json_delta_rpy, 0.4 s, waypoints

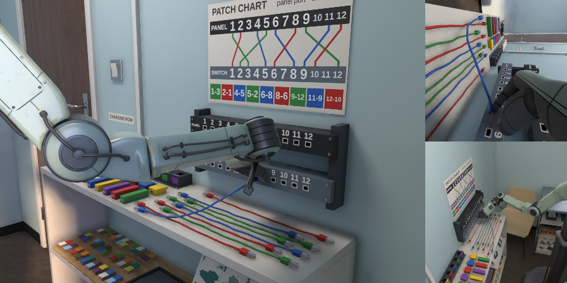R 382 631 124, 20 77 -60, -95 30 7, 0, tips 20 42 148, 22 68 150, 9 54 76, -13 51 68. Base. Camera 698 -254 411, -45 87 -20, 89 46 0

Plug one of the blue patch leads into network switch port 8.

{"arm": {"position": {"x": 0.3, "y": -0.7, "z": 0.4}, "thumb": {"thumb_x": -0.5, "thumb_y": -0.6, "thumb_z": 0.0}, "index": {"index_x": 0.0, "index_y": 0.1, "index_z": 0.1}, "middle": {"middle_x": -0.1, "middle_y": 0.0, "middle_z": 0.6}, "ring": {"ring_x": -0.5, "ring_y": 0.0, "ring_z": 0.1}}, "base": {"forward": 0.2, "left": 0.0, "turn_left": 0.1}}
